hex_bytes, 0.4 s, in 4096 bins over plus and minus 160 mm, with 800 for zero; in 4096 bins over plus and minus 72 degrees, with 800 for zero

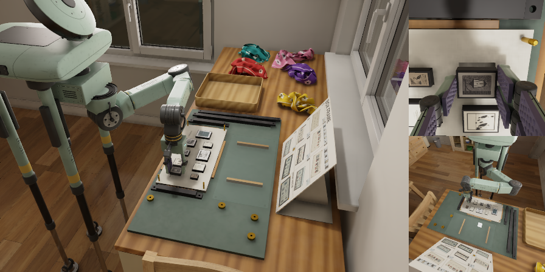R -123 861 973, 0 100 0, -97 0 25, 44. Base. Camera 922, -1 59 81, 100 2 0

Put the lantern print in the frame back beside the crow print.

8057FF8BA800800800B5E800800800
